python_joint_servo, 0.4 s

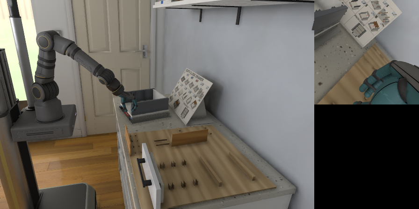R joints 39 9 14 118 36 24 -56, 477 -132 163, 0 0 -100, 100 2 0, 17, tips 13 24 104, 17 54 105, 4 54 105. Torso joints 495. Base. Camera 351 -1207 627, 23 90 -37, 97 -24 2
arm.servo_j([0.681, 0.161, 0.252, 2.055, 0.631, 0.412, -0.983])
arm.gripper.move(0.017)
arm.move_thumb(0.013, 0.024, 0.104)
arm.move_index(0.017, 0.054, 0.105)
arm.move_middle(0.004, 0.054, 0.105)
torso.move(0.495)
base.move(0.000, 0.000, 0.000)

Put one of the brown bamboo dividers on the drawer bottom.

arm.servo_j([0.894, 0.345, 0.226, 1.956, 0.805, 0.461, -1.362])
arm.move_thumb(0.012, 0.024, 0.104)
